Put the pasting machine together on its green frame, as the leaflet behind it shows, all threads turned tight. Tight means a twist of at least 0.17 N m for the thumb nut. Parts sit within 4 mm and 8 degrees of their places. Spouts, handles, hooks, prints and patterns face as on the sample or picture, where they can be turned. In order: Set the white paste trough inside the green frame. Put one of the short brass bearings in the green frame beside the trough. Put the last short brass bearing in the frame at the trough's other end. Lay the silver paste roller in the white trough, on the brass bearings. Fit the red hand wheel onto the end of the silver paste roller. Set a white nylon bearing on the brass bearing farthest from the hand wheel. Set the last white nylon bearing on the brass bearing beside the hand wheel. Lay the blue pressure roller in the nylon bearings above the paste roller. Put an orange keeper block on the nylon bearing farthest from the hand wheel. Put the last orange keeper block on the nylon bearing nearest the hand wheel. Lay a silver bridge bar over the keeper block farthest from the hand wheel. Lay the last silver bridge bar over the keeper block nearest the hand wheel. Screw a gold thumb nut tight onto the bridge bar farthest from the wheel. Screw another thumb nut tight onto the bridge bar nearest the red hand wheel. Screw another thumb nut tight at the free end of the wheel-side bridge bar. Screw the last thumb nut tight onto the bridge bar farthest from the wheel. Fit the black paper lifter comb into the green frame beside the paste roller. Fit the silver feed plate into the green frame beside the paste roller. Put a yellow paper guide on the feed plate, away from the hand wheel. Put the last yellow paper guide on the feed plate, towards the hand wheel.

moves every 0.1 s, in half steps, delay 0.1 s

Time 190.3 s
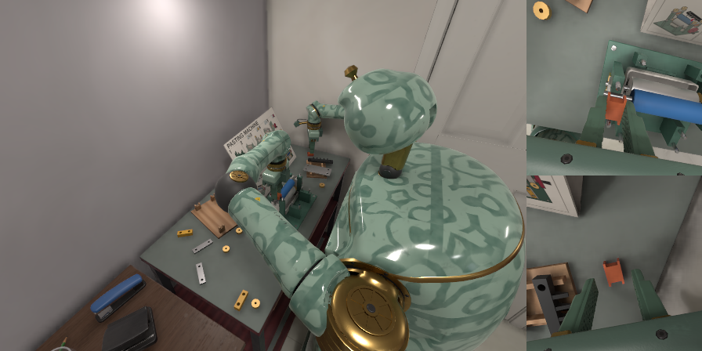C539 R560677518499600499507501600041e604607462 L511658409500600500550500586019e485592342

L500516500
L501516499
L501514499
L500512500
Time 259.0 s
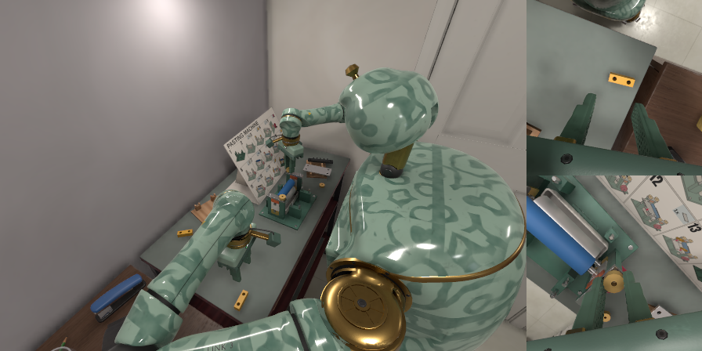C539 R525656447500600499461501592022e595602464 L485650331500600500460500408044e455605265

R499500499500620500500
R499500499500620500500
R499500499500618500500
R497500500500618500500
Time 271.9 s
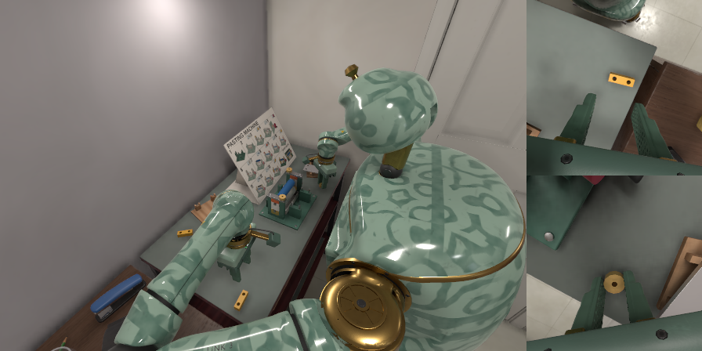C539 R562682452500600499470501595023e629599453 L485650331500600500460500408044e455605265

R500498500500498500500
R499482499500492500500
R496462499500482500500
R490448496500466500500
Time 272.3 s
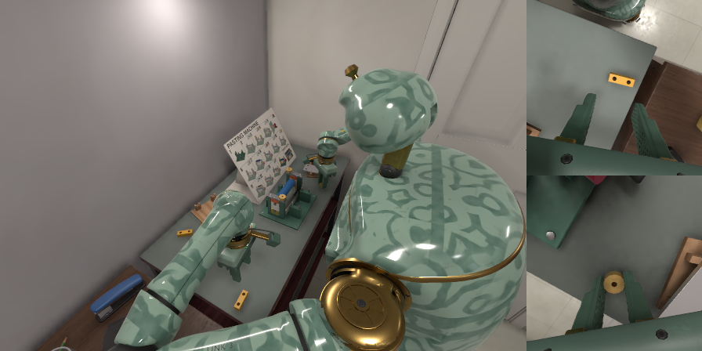C539 R562681452500600499468501595023e629598453 L485650331500600500460500408044e455605265

R482444493500450500500
R476448490500442500500
R473454487500442500500
R473458487500442500500
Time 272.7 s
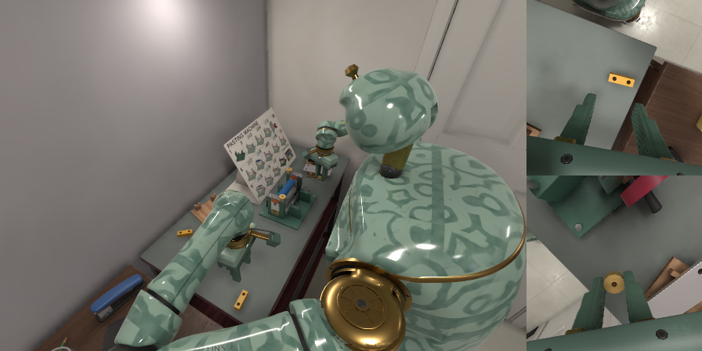C539 R559670450500600499438500579023e629597453 L485650331500600500460500408044e455605265

R472460488500440500500
R472464488500440500500
R471464487500442500500
R471464487500442500500
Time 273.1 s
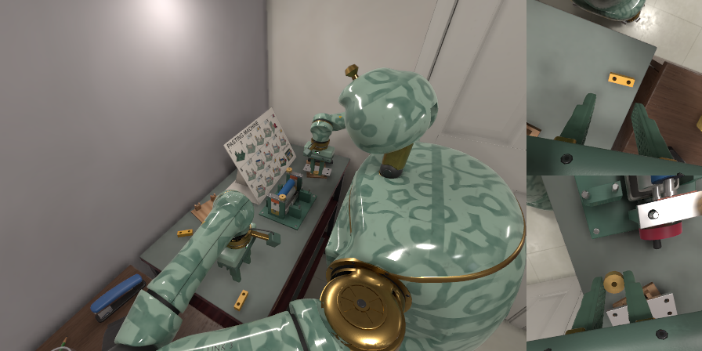C539 R553661448500600499410500544023e624599456 L485650331500600500460500408044e455605265

R471466487500440500500
R468466487500440500500
R465466484500442500500
R464468482500444500500e454500516
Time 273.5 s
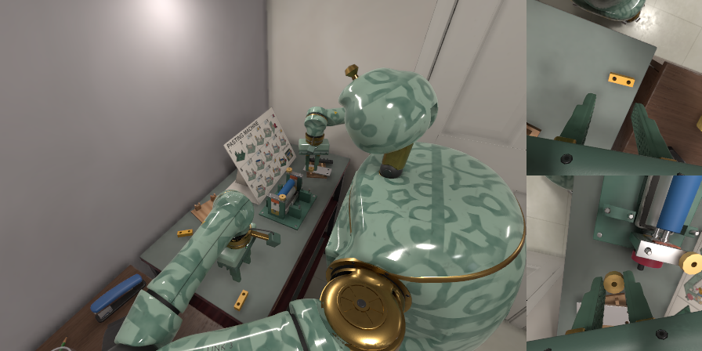C539 R546654445500600499400500501023e617601459 L485650331500600500460500408044e455605265

R462472484500446500500e449498513
R464484485500454500500
R472502485500464500500
R482514490500476500500
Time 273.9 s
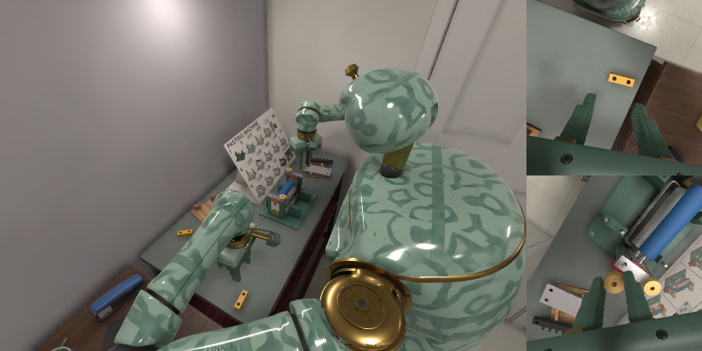C539 R538648442500600499407500462023e607602462 L485650331500600500460500408044e455605265

R493520496500484500500
R499514499
hold
hold
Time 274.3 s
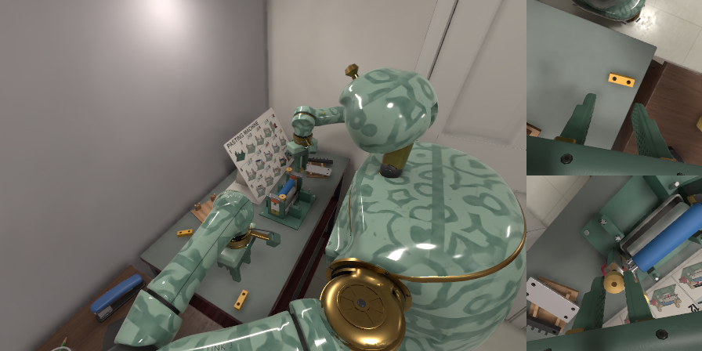C539 R536652440501600499413500450023e604603462 L485650331500600500460500408044e455605265

R501502499
R503506500
R503508500
R500510500
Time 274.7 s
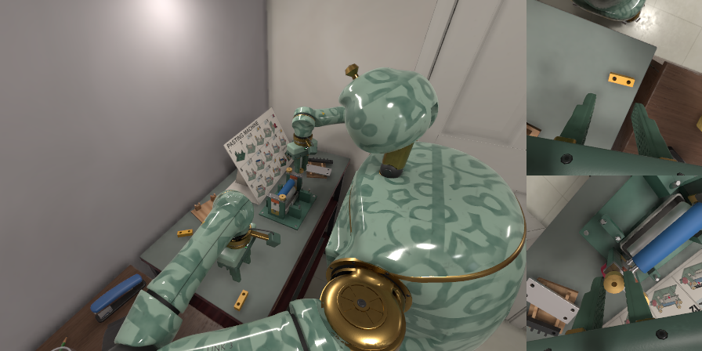C539 R536653440501600499413500450023e604603462 L485650331500600500460500408044e455605265

R500510500
R500510500
hold
R500502500
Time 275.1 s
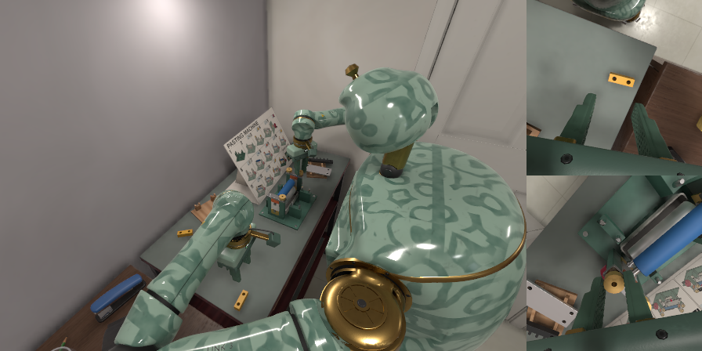C539 R536655440501600499413500450023e604604462 L485650331500600500460500408044e455605265

hold
hold
R500500500501550501500
R500500500501598501500
R500500500500618500500
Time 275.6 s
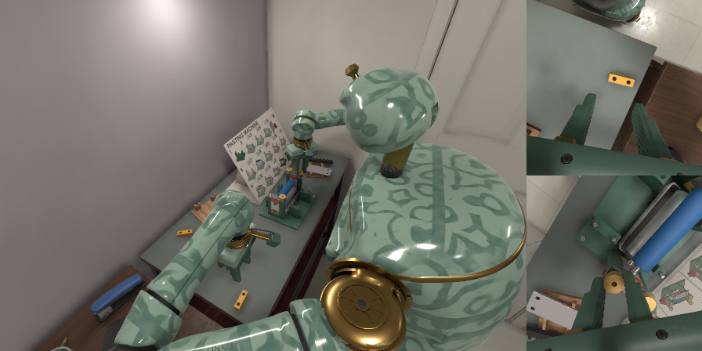C539 R536655440501600499404500474023e604604462 L485650331500600500460500408044e455605265

R500500500500618500500
R500500500501620501500
R501500501500620500500
R500500500500620500500
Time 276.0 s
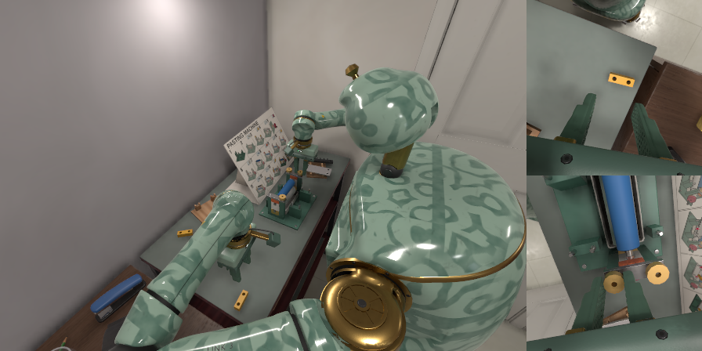C539 R536655440500600499419501558023e604606462 L485650331500600500460500408044e455605265

R501500499500620500500
R501500499500618500500
R501500499500618500500
R501500499500620500500
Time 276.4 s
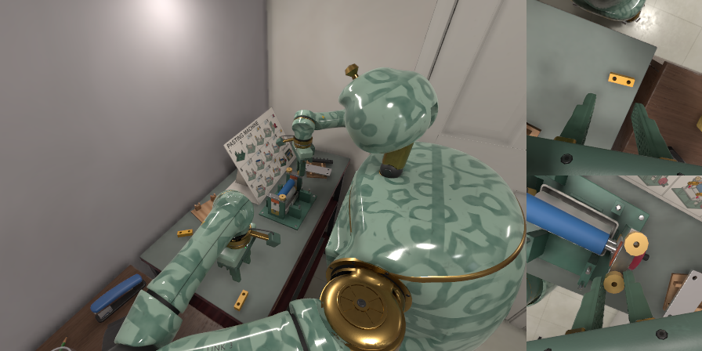C539 R536655440500600499494501600023e604608462 L485650331500600500460500408044e455605265

R501500499500620500500
R501500499500618500500
R501500499500620500500e500504500
R501500499500620500500
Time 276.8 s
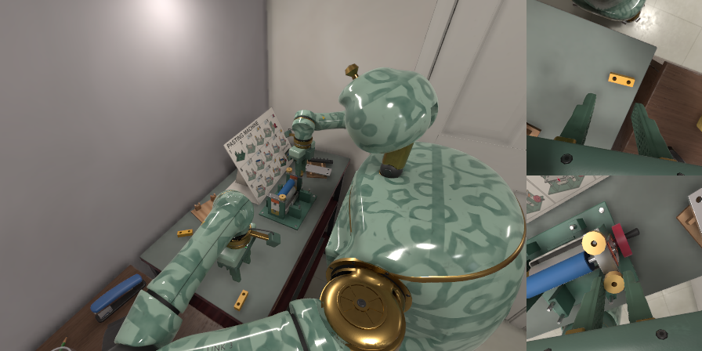C539 R536655440500600500574500567023e604610462 L485650331500600500460500408044e455605265

R500500497499620499500
R500500497500618500500
R500500497500610500500
R500500497497570500500
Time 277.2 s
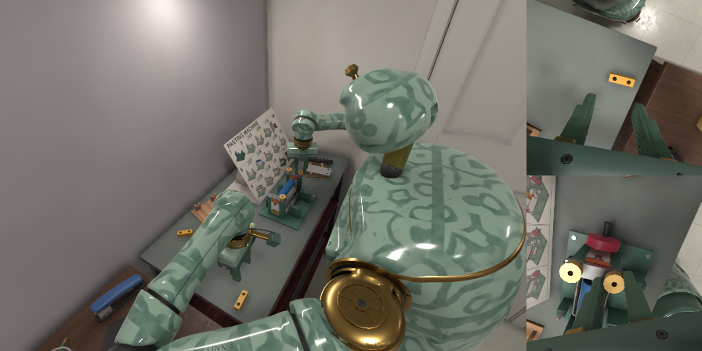C539 R536655440500600500599500485023e604612462 L485650331500600500460500408044e455605265

R500500497499518501510
R500500497500454500509
R500500500500406500500
R501500501500384500500
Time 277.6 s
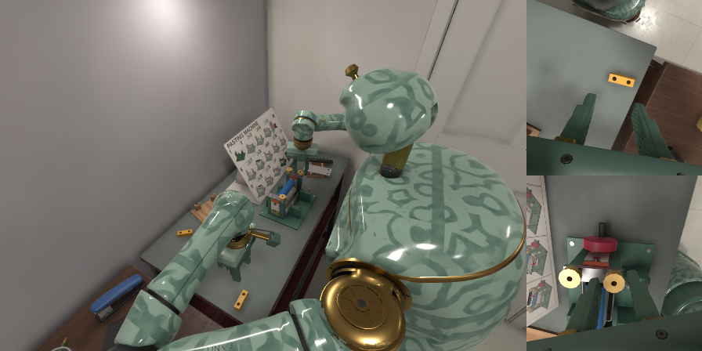C539 R536655440500600500599500489032e604612461 L485650331500600500460500408044e455605265

R501498499500380500500
R501498499500380500500
R500498500500382500500
R501500501500382500500
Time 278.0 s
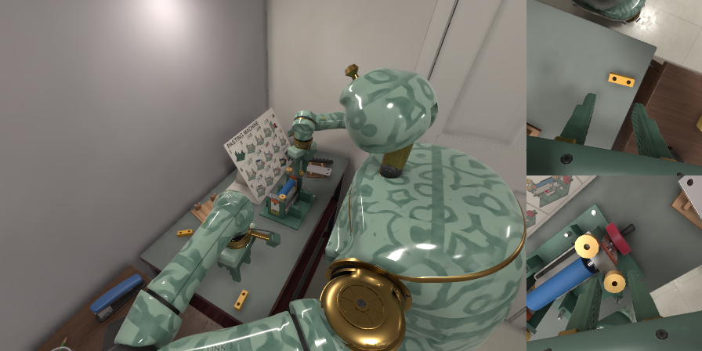C539 R536655440500600500571500571032e604610462 L485650331500600500460500408044e455605265

R501500501499380501500
R500498500499380501500
R501498499500382500500
R500498500501380501500
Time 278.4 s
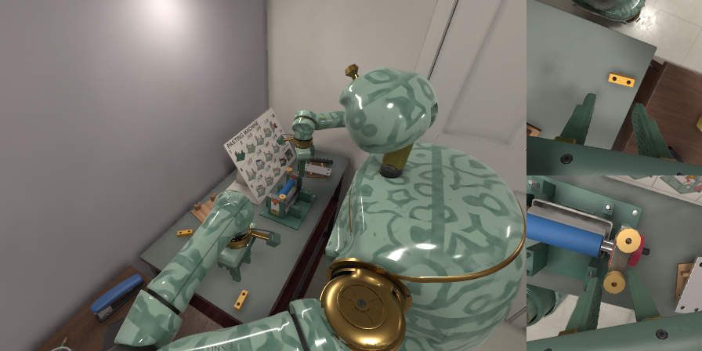C539 R536655440500600499490501599032e604608462 L485650331500600500460500408044e455605265

R500498500501380501500
R503500500500382500500
R500500500500382500500
R500498500500380500500
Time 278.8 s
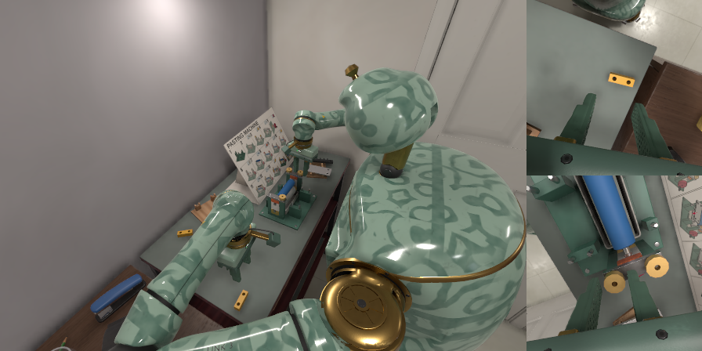C539 R536655440500600499416501555032e605606462 L485650331500600500460500408044e455605265

R500498500500380500500
R500500500500382500500
R501500499500390500500
R501498499500430500500
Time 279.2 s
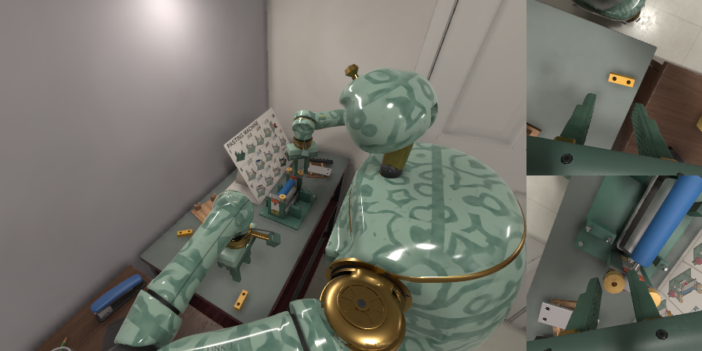C539 R536655440500600499405500469032e605605462 L485650331500600500460500408044e455605265

R500498500500482500483
R500500500500546500500
R500500500500596500500
R501500499500616500500
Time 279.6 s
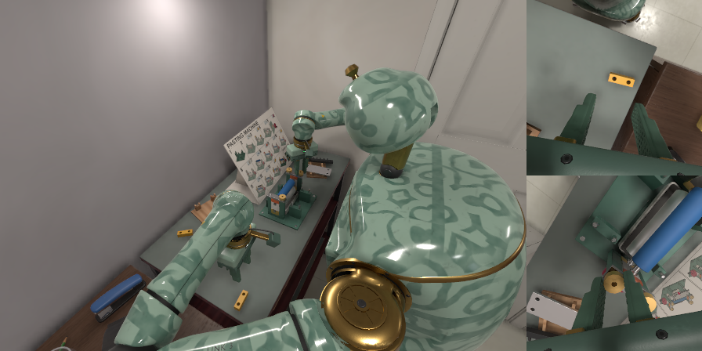C539 R536655440500600499404500473023e604605462 L485650331500600500460500408044e455605265

R501500499500618500491
R501500499500620500500
R501500499500620500500
R501500499500620500500
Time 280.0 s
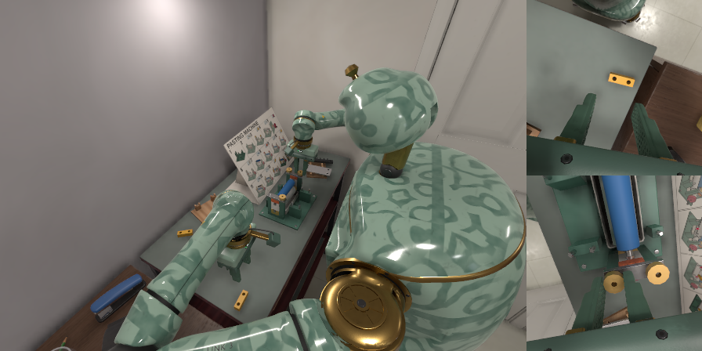C539 R536655440500600499419500558023e605606462 L485650331500600500460500408044e455605265

R501500499500618500500e500500500
R501500499500618500500
R501500499500620500500
R501500499500620500500
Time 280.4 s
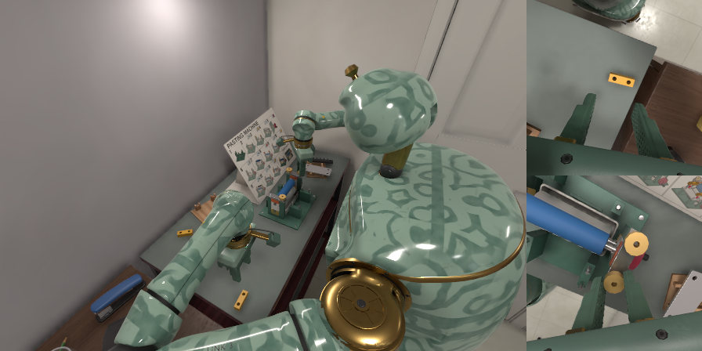C539 R536655440500600500494500600023e604607462 L485650331500600500460500408044e455605265

R501500499500620500500
R501500499499618501500
R501500499499618501500
R500500497499620501500
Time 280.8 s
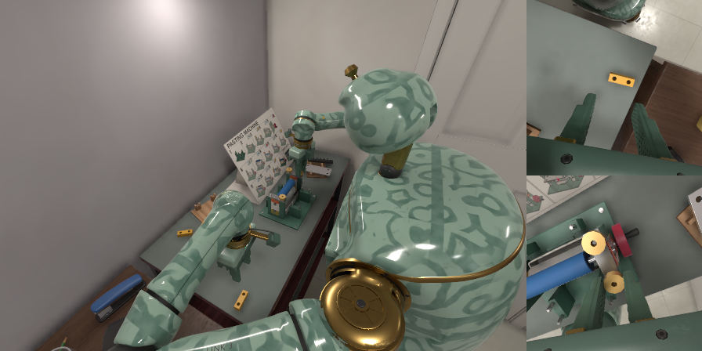C539 R536655440500600500574500567023e604609462 L484650331500600500460500408044e455605265

R500500497499620501500
R500500497499618501500
R500500497499612501500
R501500499499570501500
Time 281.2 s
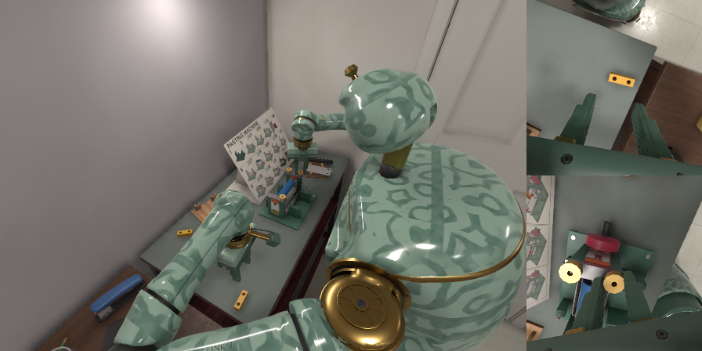C539 R536655440500600500599500485023e604612462 L485650331500600500460500408044e455605265

hold
R501500499500504500500
hold
hold
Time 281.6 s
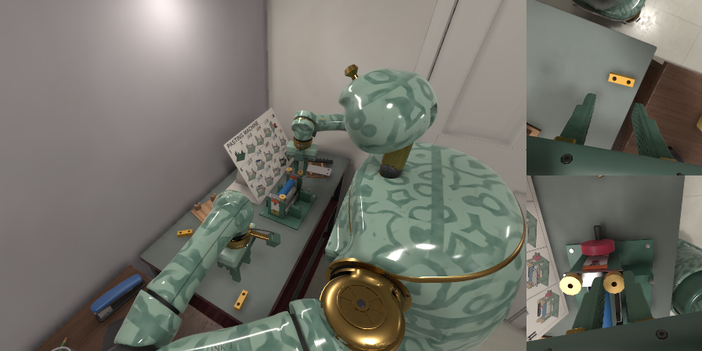C539 R536655440501600500593500464023e604613461 L485650331500600500460500408044e455605265

R501498499499448501510
R501498499499398501509
R501498499500380500500
R500498500501380501500
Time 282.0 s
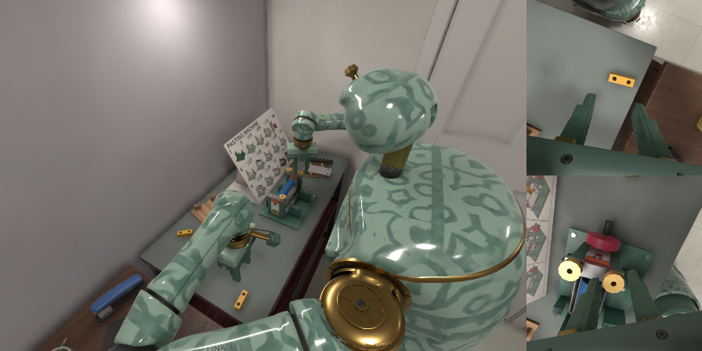C539 R536655440500600499599500511032e604612462 L485650331500600500460500408044e455605265

R500500500501382501500
R500500500500382500500
R501498499500380500500
R500498500500380500500
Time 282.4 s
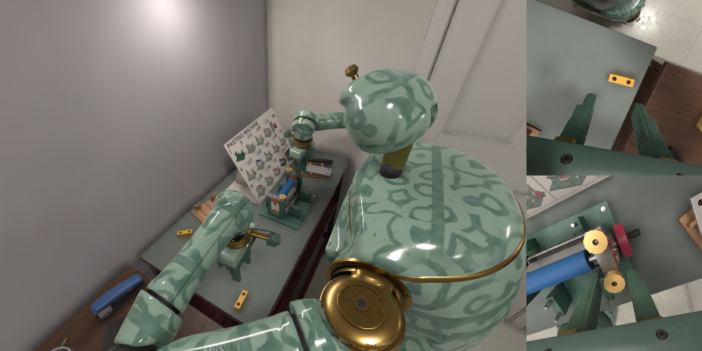C539 R536655440500600500554500584032e604609462 L485650331500600500460500408044e455605265

R500498500500382500500
R500500500500380500500
R503500500499380501500
R501498501499382501500
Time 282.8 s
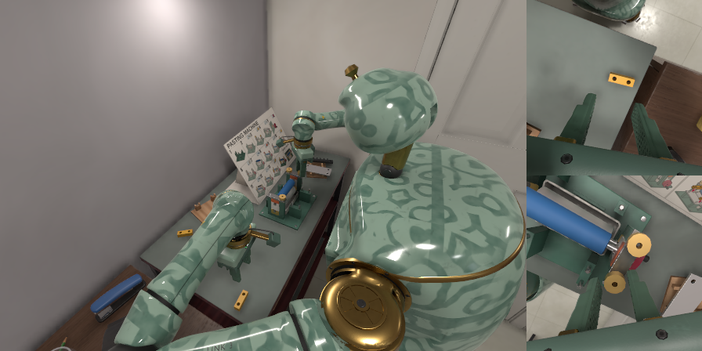C539 R536655440500600499467501595032e604607462 L485650331500600500460500408044e455605265

R500498500500382500500
R500498500500380500500
R500500500500380500500
R500500500500382500500
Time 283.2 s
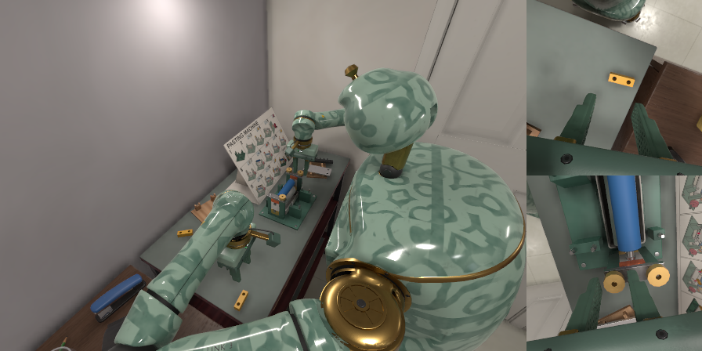C539 R536655440500600499406501534032e604606462 L485650331500600500460500408044e455605265

R500498500501382501500
R501498499500388500500
R501498499500430500500
R500500500500484500483
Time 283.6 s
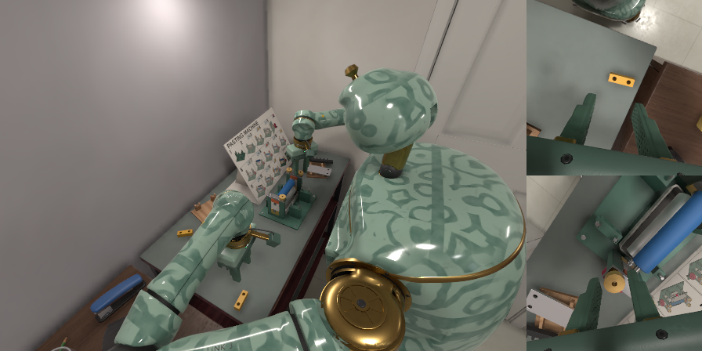C539 R536655440501600499411500454032e604605462 L485650331500600500460500408044e455605265

R500500500500546500500
R501500499500594500500
R501500499500616500500
R501500499500620500491
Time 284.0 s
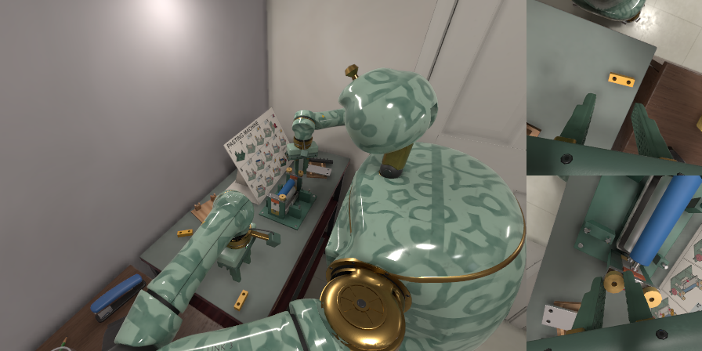C539 R536655440500600499400500495023e604605462 L485650331500600500460500408044e455605265

R501500499500618500500
R501500499500618500500
R501500499500620500500e503500500
R501500499500620500500
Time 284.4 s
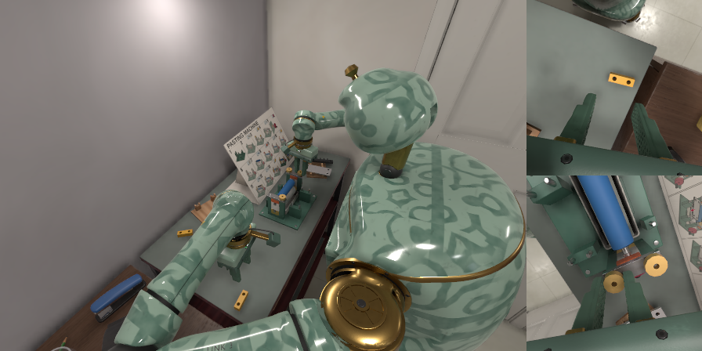C539 R536655440500600500433500574023e604607462 L485650331500600500460500408044e455605265

R501500499500620500500
R501500499500620500500
R501500499500618500500
R501500499499618501500
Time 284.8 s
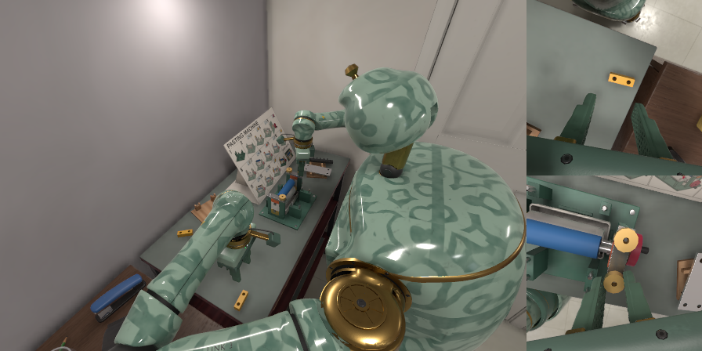C539 R536655440500600500517500599023e604608462 L485650331500600500460500408044e455605265

R501500499499620501500
R501500499499620501500
R500500497499620501500
R500500497499620501500
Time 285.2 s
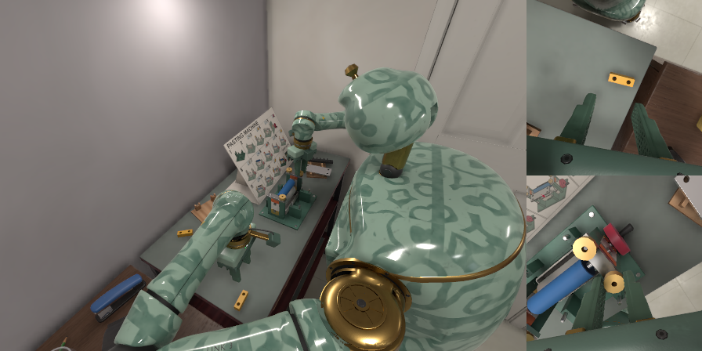C539 R536655440500600500587500549023e604610462 L485650331500600500460500408044e455605265

R500500497499618501500
R500500497499610501500
R500500497499570501500
R500500497499518501510
